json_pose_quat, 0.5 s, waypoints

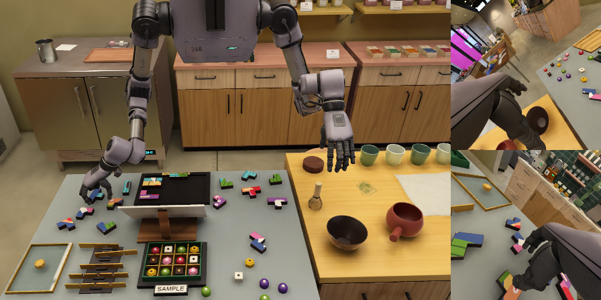R 266 -453 50, 1 0 -100, 20 -98 0, 56, tips 15 11 125, 24 82 125, 5 82 126, -11 40 66, -27 38 59. L 419 321 311, 0 0 -100, -100 0 0, 96, tips 15 12 123, 26 -105 124, 5 -106 125, -16 -106 122, -40 -102 103. Base. Camera 1284 -36 953, -82 4 -57, 6 100 -1
{"right": {"position": [0.266, -0.453, 0.050], "rotation": [0.001, -0.995, -0.099, -0.005], "gripper": 0.056, "thumb": [0.015, 0.011, 0.125], "index": [0.024, 0.082, 0.125], "middle": [0.005, 0.082, 0.126], "ring": [-0.011, 0.040, 0.066], "little": [-0.027, 0.038, 0.059]}, "left": {"position": [0.419, 0.321, 0.311], "rotation": [0.001, -0.709, 0.706, 0.002], "gripper": 0.096, "thumb": [0.015, 0.012, 0.123], "index": [0.026, -0.105, 0.124], "middle": [0.005, -0.106, 0.125], "ring": [-0.016, -0.106, 0.122], "little": [-0.040, -0.102, 0.103]}, "base": [0.000, 0.000, 0.000]}

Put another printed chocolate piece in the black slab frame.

{"right": {"position": [0.295, -0.504, 0.041], "rotation": [0.000, -0.997, 0.074, 0.000], "index": [0.023, 0.082, 0.125], "middle": [0.005, 0.081, 0.126], "ring": [-0.012, 0.040, 0.065]}}
